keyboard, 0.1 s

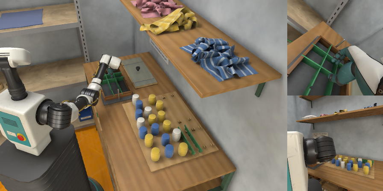R -245 1028 1434, -3 99 12, -35 -12 93, 34, tips 15 22 125, 24 71 126, 7 71 125, -10 40 66, -21 39 59. Base. Camera 1116, 0 65 76, 100 0 0

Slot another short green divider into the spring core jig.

> d1 x1
